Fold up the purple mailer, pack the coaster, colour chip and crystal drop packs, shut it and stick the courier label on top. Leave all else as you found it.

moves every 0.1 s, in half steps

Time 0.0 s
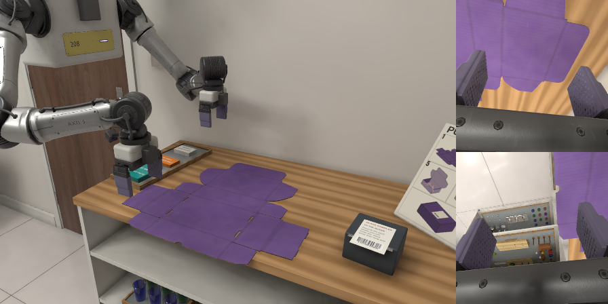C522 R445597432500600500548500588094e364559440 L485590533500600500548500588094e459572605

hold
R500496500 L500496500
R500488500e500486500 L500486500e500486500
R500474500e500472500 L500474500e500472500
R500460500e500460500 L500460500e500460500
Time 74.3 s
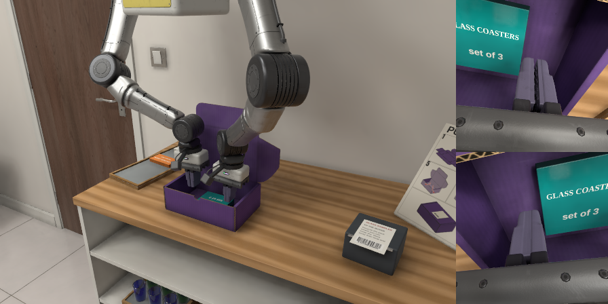C522 R498628473495600503413495550000e521531414 L469623490505600497413506550007e403546528

R497404494503506504540 L438408535502522500540e409482541
R492404487505510509540 L397450556502544500540e399488578
R484414468508510513540 L372484570502560502540e400488608
R477426453510512513540 L368498572502570502540e412486623
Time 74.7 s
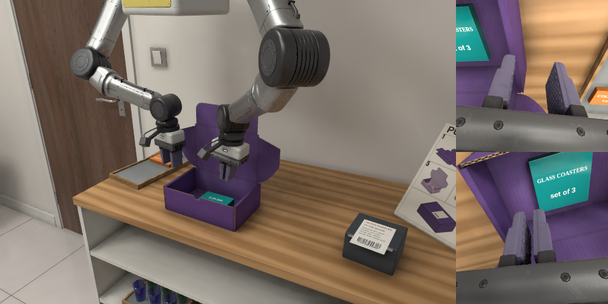C522 R495610469489599507417487555012e526519405 L449613502504600497434505575043e384543542

R477444451508512513538 L373506578504574501540e427482633
R483462464508510511500 L387510588504574501537e444478637
R492482483505506507500 L428514613502574500500e473486643
L473518633502574502500e501492645
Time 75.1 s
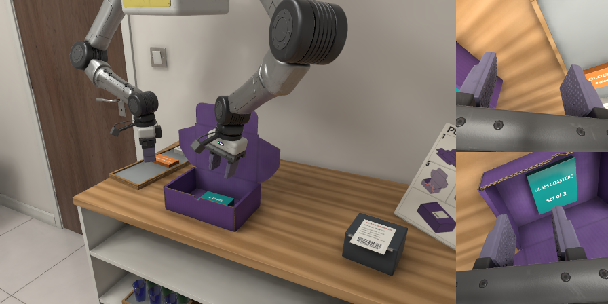C522 R492603462483598512422479559046e530508399 L429616522502600497481503598079e372539570

L506520647502572502500e523494642
L516518647502572502500e533486639
L517522645502572500500e538480630
L518526635504570499500e539476614
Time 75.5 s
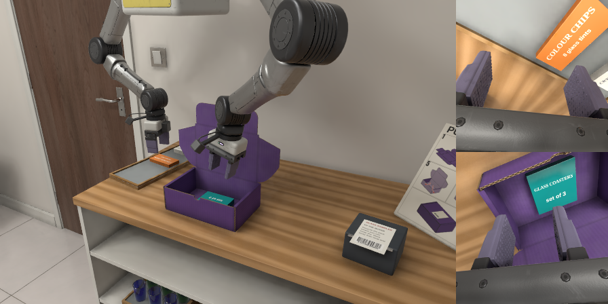C522 R492603463483598512422479559046e530508399 L432620552501600499533501595084e378537599

L513538597504560501500e536486574
L506544548502546502500
L502532512500526500500
L500512502
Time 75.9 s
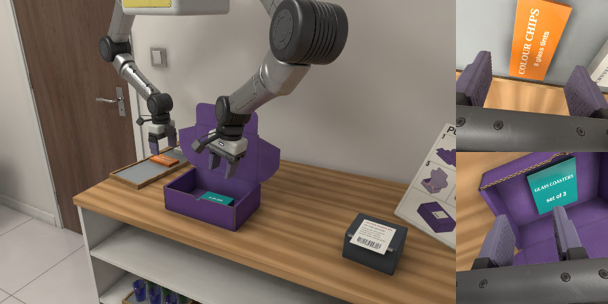C522 R492603463483598512422479559046e530508399 L434627562500600500558500582084e384536609

hold
hold
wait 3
L502500498
hold
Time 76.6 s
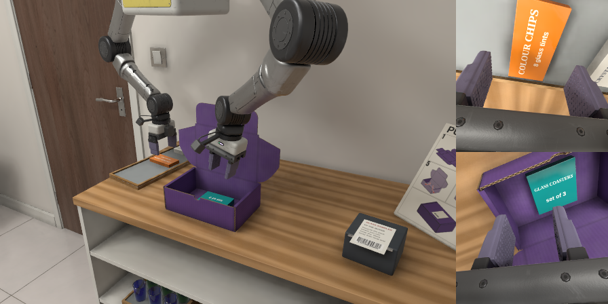C522 R492603463483598512422479559046e530508399 L434627562500600500557500582084e384536608

hold
hold
L496520503500502500500
L495542505
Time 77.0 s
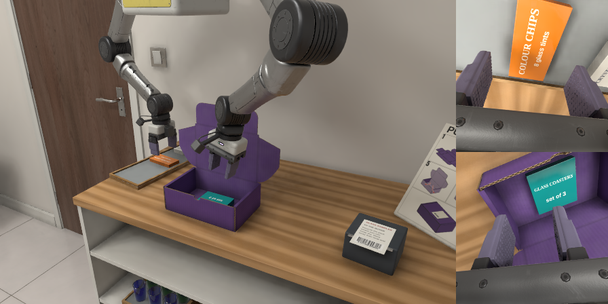C522 R492603463483598512422479559046e530508399 L434628562500600500558500582084e384536608

L495552505500504500500
L494550503500504500469
L496536503
L496522503
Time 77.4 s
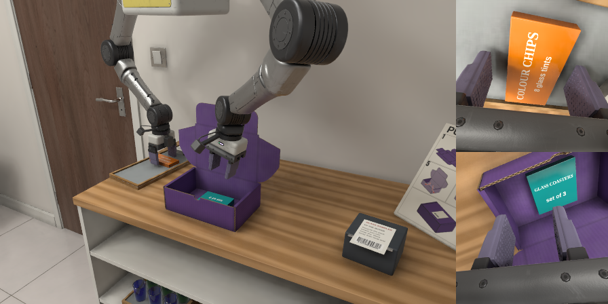C522 R492603463483598512422479559046e530508399 L432638562500600500559500580084e387539605

L498510502
L500504500
hold
hold
